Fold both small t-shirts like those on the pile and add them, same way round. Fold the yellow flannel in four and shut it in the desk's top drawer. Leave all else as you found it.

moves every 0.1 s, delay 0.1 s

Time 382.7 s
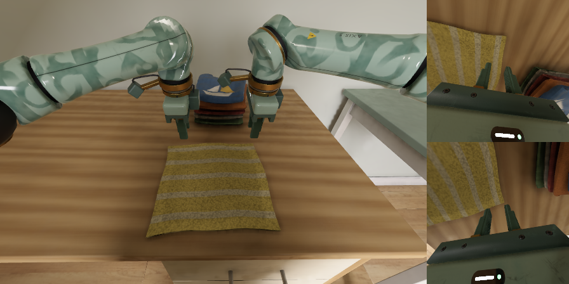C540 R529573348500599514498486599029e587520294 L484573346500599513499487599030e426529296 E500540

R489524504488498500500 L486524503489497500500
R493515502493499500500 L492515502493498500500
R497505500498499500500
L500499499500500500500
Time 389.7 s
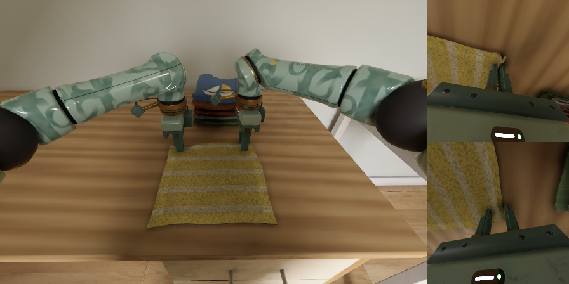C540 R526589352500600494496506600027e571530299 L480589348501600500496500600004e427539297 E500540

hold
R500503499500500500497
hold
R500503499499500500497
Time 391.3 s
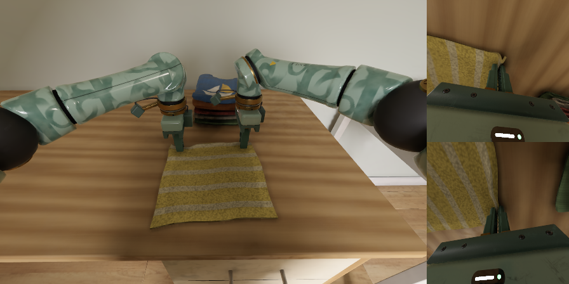C540 R526589352500600493495507600004e571530299 L480589348501600500496500600004e427539297 E500540

hold
hold
R500491496502500500500 L499491496502499500500
R500479491504500500500 L499480491503499501500
R501472487506499500500 L500473487504500500500
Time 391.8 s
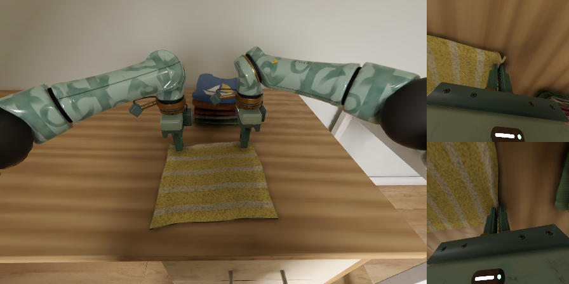C540 R526587351500600495496505600004e573529298 L479586347500600502495498600004e426538296 E500540

R501472484506499500500 L501472485505500500500
R501476483505500500500 L501476483505499500500
R501479482505500500500 L500479482504499500500
R501481479505499500500 L500481479504500500500
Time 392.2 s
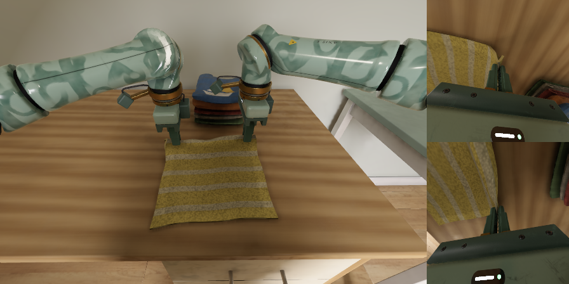C540 R526576345500600504495496600004e581521296 L480576340500600509494491599004e421531294 E500540

R501482476506499500500 L501482476505500500500
R502485475506500500500 L501485475505499500500
R502487475506500500500 L501488474504499500500
R501492474505500500500 L500492474504500501500
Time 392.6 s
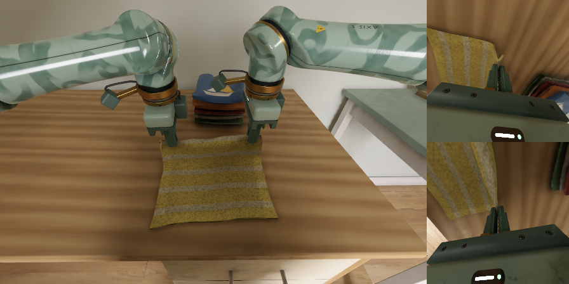C540 R527569336500599512494488599004e590516292 L480569332500599516494484598004e415525291 E500540

R501496473506499500500 L500496473505500501500
R502502472506499500500 L501502472506500500500
R502506472506500499500 L501506473506500500500
R501510473507500499500 L501511474505499500500
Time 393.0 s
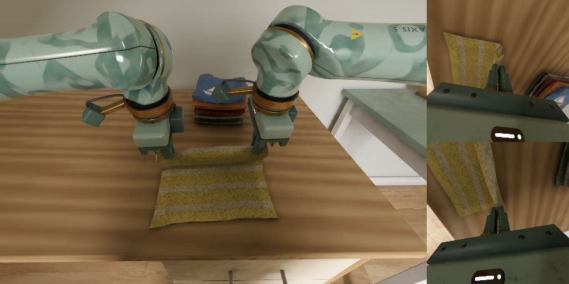C540 R527567325499598521493479598004e596515289 L481567321500597524494476597004e410521288 E500540

R501512475507499500500 L500513475505499500500
R501515477507499500500 L500515476506500500500
R501518479507500500500 L500517478506500500500
R501520482507500500500 L501520481506500500500
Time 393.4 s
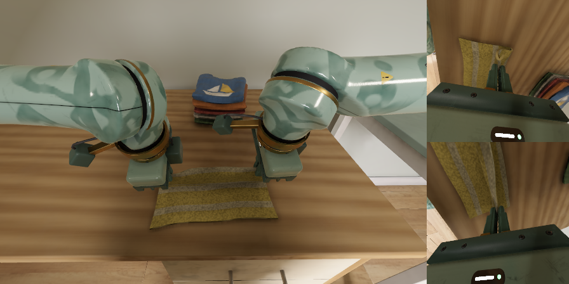C540 R528574313500594533493467594004e600516288 L481574309500594534493466594004e408521287 E500540

R502522484506500500500 L501522484505500500500
R501524485506500499500 L500524485505499500500e505512505
R500524487506499499500 L499523488506499500500e506515506
R500515492504499500500 L500515493
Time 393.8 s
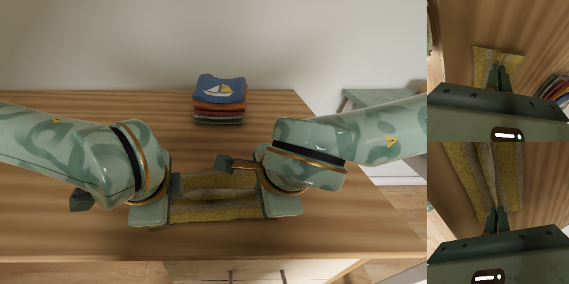C540 R528584306500591542492459591004e600520289 L481583302500591542492458591004e409525289 E500540

L500505497
hold
hold
L500500500
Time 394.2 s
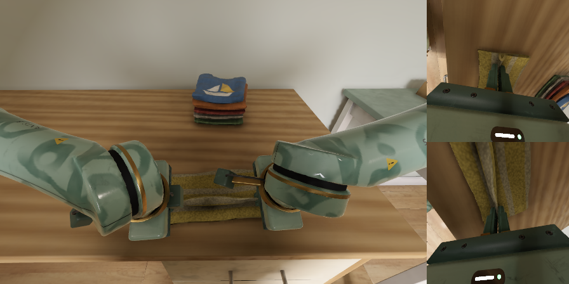C540 R528586305499590543492457590004e599521290 L482586301500590544492456590004e410527290 E500540

hold
R501500499497500500500 L500500497496500501500
R500500499493500500500 L499500495493500501500
R500500499491500499500 L499500494491500500500
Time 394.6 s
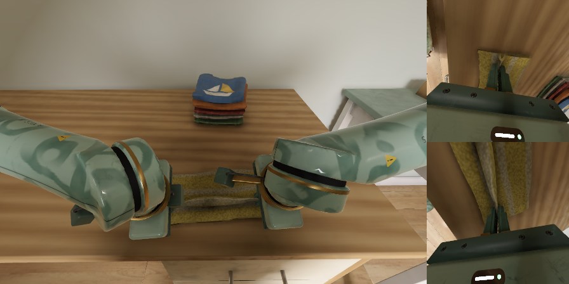C540 R528586305499591540492460591004e600522290 L482586301500592540492460591004e410527290 E500540

R500500499491500499500 L499500494491500500500
L499500496494500500500
hold
hold
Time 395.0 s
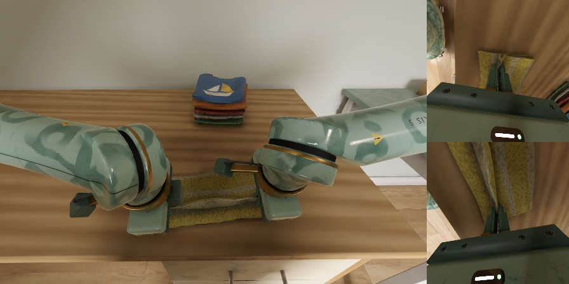C540 R528586305500595531492469595004e600523289 L481586299500595531492469595004e409527289 E500540

R500500498496500500526 L500499498496500500526
R501499497492500500500 L500499498492500500500
R500499498490500500500 L500499498491500500500
R500499498491500500500 L500499498491500500500
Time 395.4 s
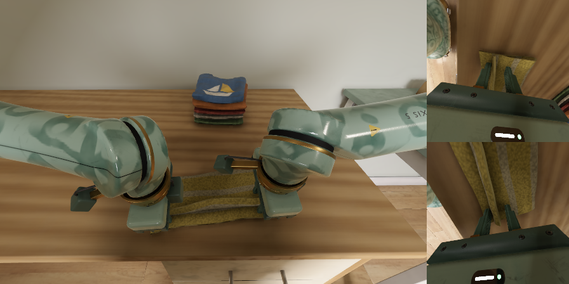C540 R528586304500597526492474596030e601523289 L481586298500597525492475596030e409527289 E500540

R500499498494500500500
R500499499
hold
hold
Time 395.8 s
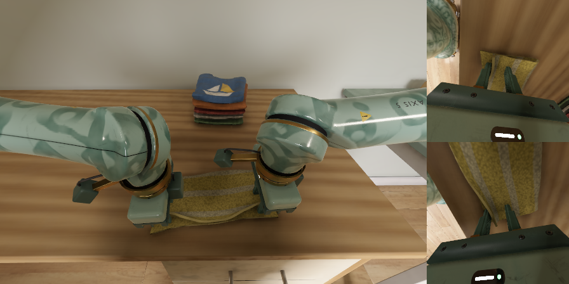C540 R528586304500599517492483598030e601524290 L481586298500598518492483598030e408528289 E500540

hold
R500499493494500500500 L501499493494500500500
R500498487488500500500 L501498486487500500500
R501498484486501500500 L501498484486499500500
R501499483487500500500 L501498484487499500500
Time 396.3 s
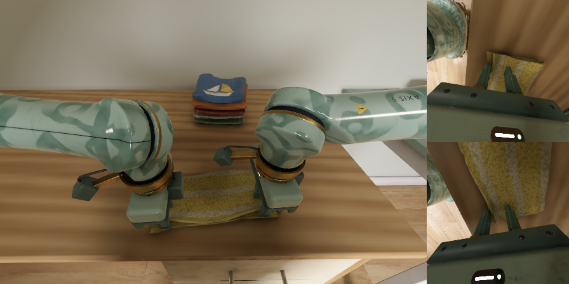C540 R528586300500600506492494599030e601524290 L482585294500600506492494600030e408528289 E500540

R501498482488500500500 L501498482488500500500
R501497482489501500500 L501497483489501500500
R501493486492504499500 L500493488492504499500
R502487492496507499500 L499486495495507499500
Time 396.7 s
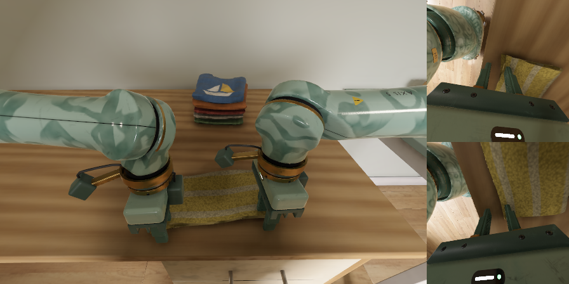C540 R529585293500599489493511599030e601526290 L482585288500599489493511599030e409527289 E500540

R503475497498510499500 L496475499498509499500
R504467498499511498500 L495467501500511499500
R502476498500507499500 L496476501500507499500
R500491499
